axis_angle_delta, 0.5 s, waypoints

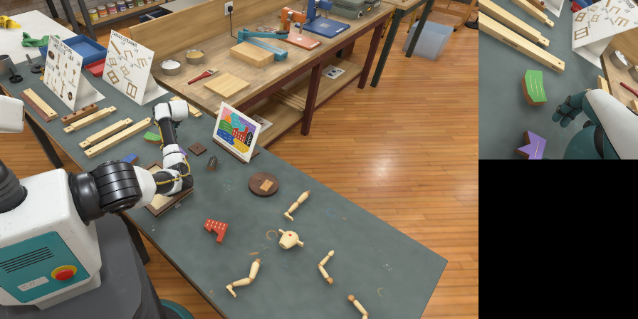R 577 -429 979, 1 0 -100, 99 12 1, 51, tips 15 14 124, 23 79 126, 7 80 126, -10 40 67, -22 39 60. Base. Camera -519 -246 1887, 64 -30 -71, -43 -90 0

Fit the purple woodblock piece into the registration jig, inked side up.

position: 0.3 1.3 -5.5; rotation: -0.25 -0.12 -0.96 0.8; gripper: 5.0; thumb: 0.0 -0.1 0.0; index: 0.0 0.0 0.0; middle: 0.0 -0.1 0.0; ring: 0.0 0.0 0.0; little: 0.1 0.0 0.0
base: 0.0 0.0 0.0
